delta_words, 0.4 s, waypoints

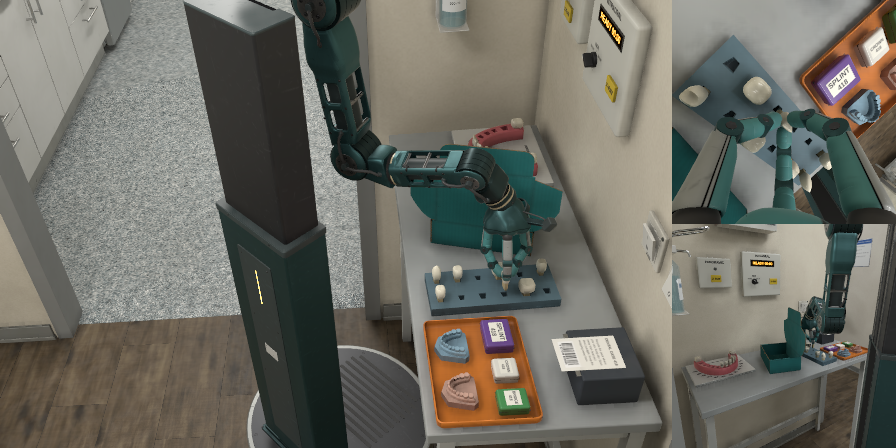R 275 1053 1095, 1 95 -33, -93 -12 -35, 8, tips 0 -12 151, 11 7 152, -11 6 152. Base. Camera 1135, -5 63 77, 100 7 0

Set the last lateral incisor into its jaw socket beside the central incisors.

R right 45 up 141 away 19 tipaway 3 cw 3 tipright 18 close 8t500513493i481489487m519490487 B500500500
